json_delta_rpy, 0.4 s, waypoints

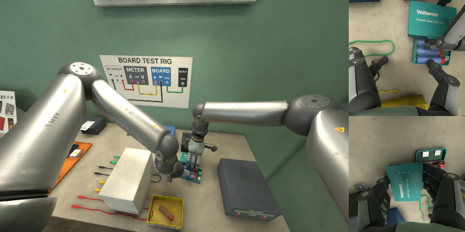R 514 -18 30, -16 3 -99, -98 12 16, 64, tips 0 -44 145, 23 38 146, 0 38 146, -23 38 146. L 432 61 35, 37 -10 -92, -12 -99 6, 86, tips 0 54 144, 23 -98 133, 0 -50 146, -23 -101 131. Base. Camera 136 17 594, 79 15 -59, 18 -98 0

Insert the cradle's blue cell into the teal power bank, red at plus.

{"right": {"position": {"x": -0.4, "y": -0.8, "z": -10.6}, "rotation": {"roll": -0.2, "pitch": -1.3, "yaw": 0.0}, "grip": 0.39, "thumb": {"thumb_x": 0.0, "thumb_y": 27.0, "thumb_z": -4.8}, "index": {"index_x": 0.0, "index_y": -14.9, "index_z": -1.0}, "middle": {"middle_x": 0.0, "middle_y": -14.8, "middle_z": -1.3}, "ring": {"ring_x": 0.0, "ring_y": -13.8, "ring_z": -1.5}}, "left": {"position": {"x": 1.0, "y": -0.6, "z": 22.2}, "rotation": {"roll": 3.1, "pitch": 0.1, "yaw": 0.5}, "grip": 0.65, "thumb": {"thumb_x": 0.0, "thumb_y": -3.4, "thumb_z": 0.8}, "index": {"index_x": 0.0, "index_y": -4.6, "index_z": -4.7}, "middle": {"middle_x": 0.0, "middle_y": 0.2, "middle_z": 0.0}, "ring": {"ring_x": 0.0, "ring_y": -2.0, "ring_z": -2.0}}, "base": {"forward": 0.1, "left": -0.1, "turn_left": 0.0}}
